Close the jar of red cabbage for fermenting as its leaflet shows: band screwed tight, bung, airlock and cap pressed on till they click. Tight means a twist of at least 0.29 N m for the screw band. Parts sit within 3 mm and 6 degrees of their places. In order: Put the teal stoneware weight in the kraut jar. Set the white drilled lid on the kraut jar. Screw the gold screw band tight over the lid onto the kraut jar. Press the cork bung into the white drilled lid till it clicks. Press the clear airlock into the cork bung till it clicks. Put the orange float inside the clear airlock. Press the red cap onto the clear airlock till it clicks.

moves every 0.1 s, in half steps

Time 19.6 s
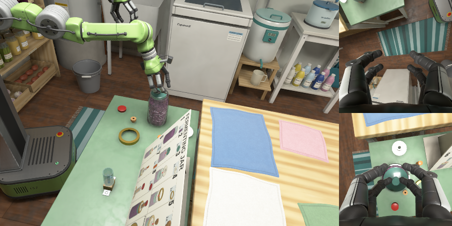C541 R511650461543590488473500404030t518477647i518523647m482516646r482484646e409591469 L459616549524597494411525539060t518538647i518463646m482463646r482537646e375587560

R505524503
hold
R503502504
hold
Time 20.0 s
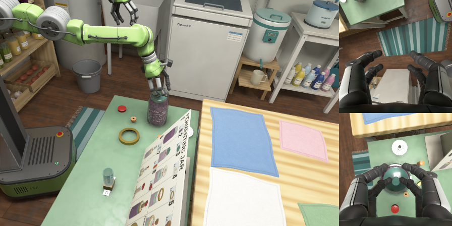C541 R512653461543590488473500404030t518477647i518523647m482516646r482484646e409592469 L460616550524597494411524539060t518538647i518463646m482463646r482537646e375587560

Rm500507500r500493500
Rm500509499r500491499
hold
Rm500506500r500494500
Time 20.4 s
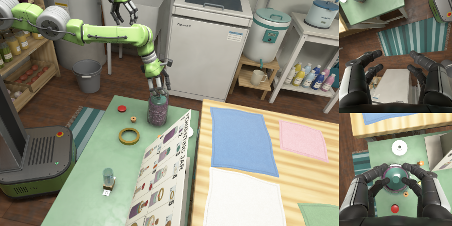C541 R512652461543590488473500404030t518477647i518523647m482523645r482477645e409591469 L460616550524597494411524539060t518538647i518463646m482463646r482537646e375587560

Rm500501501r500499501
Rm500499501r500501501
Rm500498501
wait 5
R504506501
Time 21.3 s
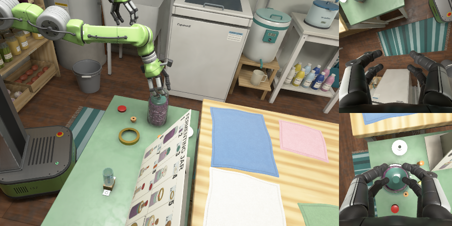C541 R512653461543590488473500404030t518477647i518523647m482523647r482477646e409592469 L460616550524597494411524539060t518538647i518463646m482463646r482537646e375587560

hold
R505504503
hold
hold
R502486502t500498500i500503500m500502500r500498501
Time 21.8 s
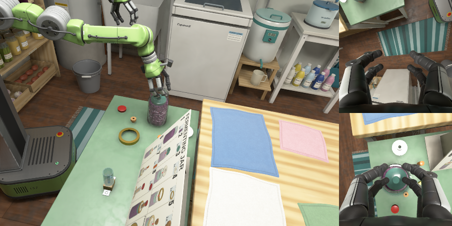C541 R512653461543590488473500404030t518477647i518523647m482523647r482477646e410591469 L460616550524597494411524539060t518538647i518463646m482463646r482537646e375587560

R502466502t500492500i500508500m500508500r500492501
R505448503t500491500i500510500m500510500r500491500
R505440503i500507500
R503446504
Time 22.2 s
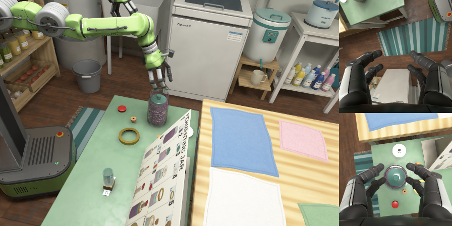C541 R512641461543589488473500404048t518468647i518532647m482533647r482468647e409588469 L460616550524597494411524539060t518538647i518463646m482463646r482537646e375587560

R503464504m500501500e496480487 Le496500487
R505484503
R504496501
hold
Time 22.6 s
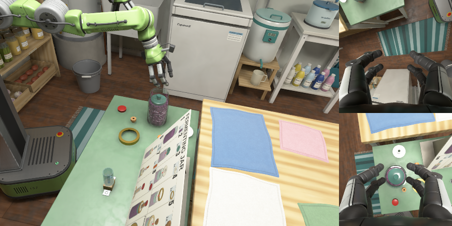C541 R512637461543590488473500404049t518467647i518533647m482533647r482467647e409585469 L460616550524597494411524539060t518538647i518463646m482463646r482537646e375587560

hold
hold
B505495500
B514486500
B524475500
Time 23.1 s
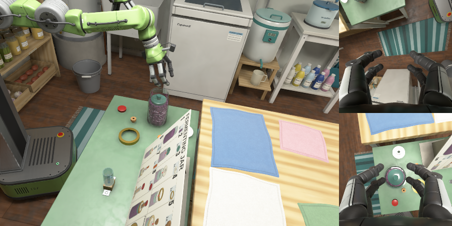C541 R513636460543589488473500404049t518467647i518533647m482533647r482467647e413585467 L461615549525597494411525539060t518538647i518463646m482463646r482537646e379587558

B532466500
R517516495 B538460500
R514512498500500502500 B542456500
B544454500
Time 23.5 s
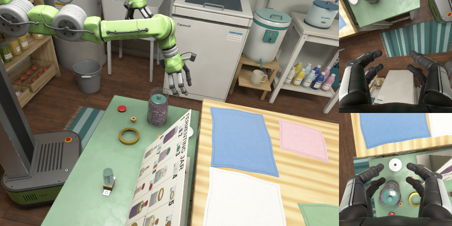C541 R534638447543590488473500404049t518467647i518533647m482533647r482467647e432585455 L482616536524597495411524539060t518538647i518463646m482463646r482537646e398587546

B543456500
B539460500
B532468500
B525477501
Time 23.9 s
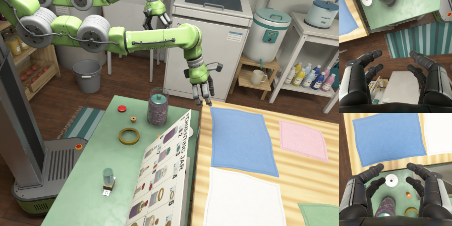C541 R556638436542590488473500404049t518467647i518533647m482533647r482467647e451585442 L503617524524597494411524539060t518538647i518463646m482463646r482537646e417587533

B515487501
R485488492
hold
hold
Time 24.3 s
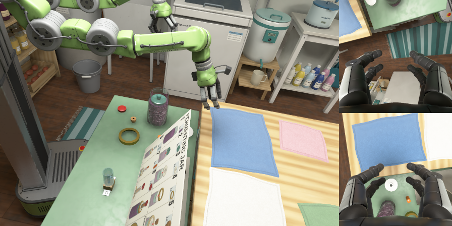C541 R559638434542590488473500404049t518467647i518533647m482533647r482467647e454586439 L507617522524597494411524539060t518538647i518463646m482463646r482537646e420587530

hold
hold
hold
hold
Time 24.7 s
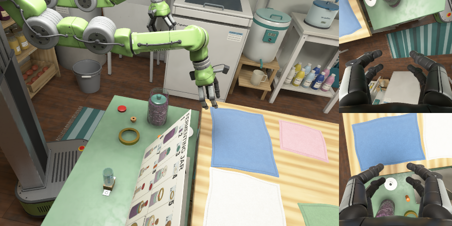C541 R559638433542590488473500404049t518467647i518533647m482533647r482467647e455586439 L507617522524597494411524539060t518538647i518463646m482463646r482537646e421587530

hold
hold
hold
R487512508
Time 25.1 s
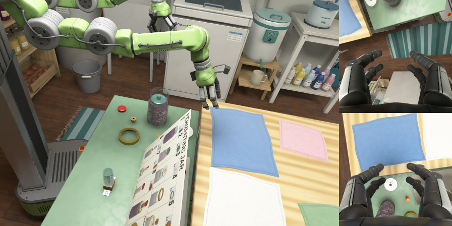C541 R559637433543590488473500404049t518467647i518533647m482533647r482467647e455586439 L507616522524597494411524539060t518538647i518463646m482463646r482537646e421587529

R486534512
R479558520500500502500
R476568524
R468578528500500502500
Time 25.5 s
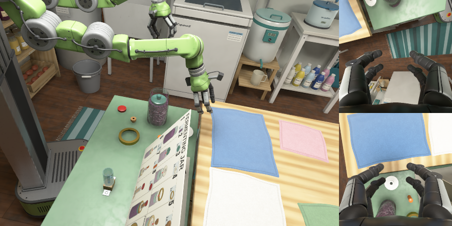C541 R555648437542590488473500404049t518467647i518533647m482533647r482467647e451592440 L507617522524597494411524539060t518538647i518463646m482463646r482537646e421587529

R464582528500500502500
R462584530
R462584530500500502500
R466578528
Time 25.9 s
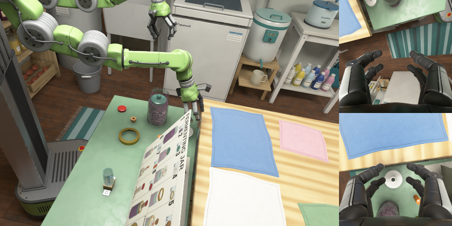C541 R548666443540591488473500404049t518467647i518533647m482533647r482467647e446600443 L507616522524597494411524539060t518538647i518463646m482463646r482537646e421587529

R472570525
R479554520
R484536513
R489516506
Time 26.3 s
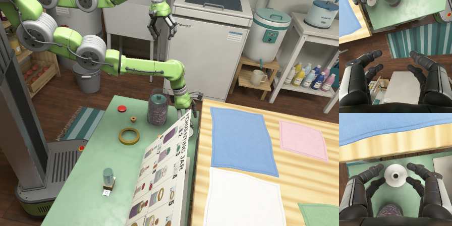C541 R544679447540591488473500404049t518467647i518533647m482533647r482467647e443605444 L507617522524597494411524539060t518538647i518463646m482463646r482537646e421587529

hold
hold
R498498500500498502500
hold
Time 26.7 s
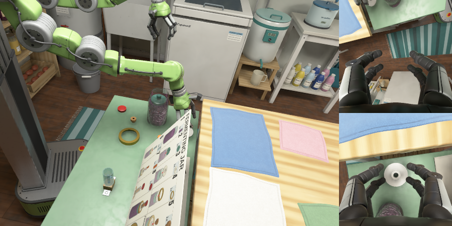C541 R543679447539591489474500404049t518467647i518533647m482533647r482467647e443605444 L507616522524597494411524539060t518538647i518463646m482463646r482537646e421587529

R498498502500500500500
hold
R496496501
hold
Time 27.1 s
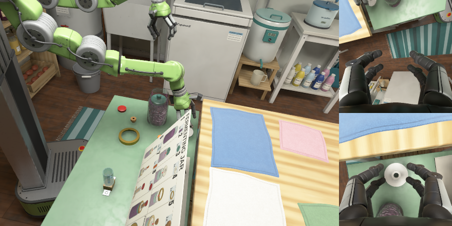C541 R543679447539591489474500404049t518467647i518533647m482533647r482467647e443605444 L507617522524597494411524539060t518538647i518463646m482463646r482537646e421587529

R496500501t500504500i500497500m500497500r500503500
R500510500t500506500i500495500m500495500r500505500
R504524497m500495500r500505500
R504534497t500507498i500490498m500490498r500509498
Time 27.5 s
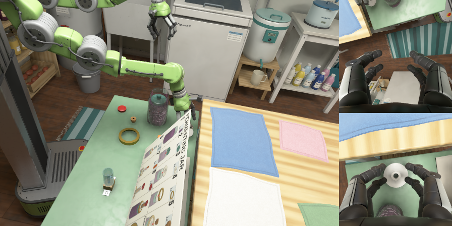C541 R544682447539591489474499404040t518472647i518529647m482529647r482471647e445605444 L507616522524597494411524539060t518538647i518463646m482463646r482537646e421587529

R502538500t500500499i500498500m500498500r500501500
R500532500t500499500
R496522501
R496510501
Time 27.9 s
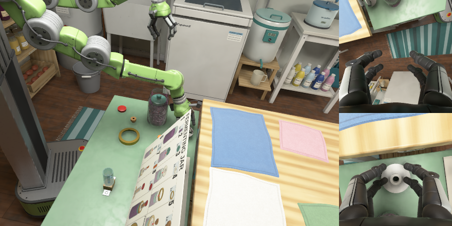C541 R545689447539591489474499404037t518473646i518526647m482526647r482473646e447605445 L507617522524597494411524539060t518538647i518463646m482463646r482537646e421587529

R494502501502500500500i500501500
hold
hold
hold
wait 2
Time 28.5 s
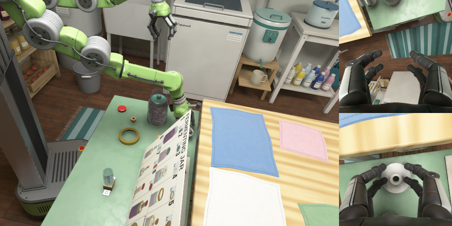C541 R544690447539591490474500404038t518473647i518527647m482527647r482473647e447605444 L507617522524597494411524539060t518538647i518463646m482463646r482537646e421587529

R496494499
R493492497
hold
hold
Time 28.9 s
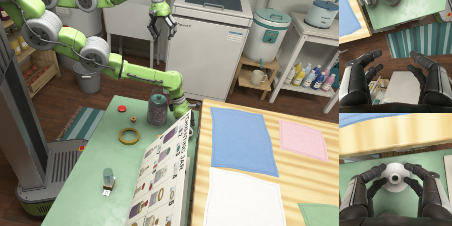C541 R544690446539591490474500404038t518473647i518527647m482527647r482473647e446606444 L507616522524597494411524539060t518538647i518463646m482463646r482537646e421587529

R496496501
hold
hold
R500500502
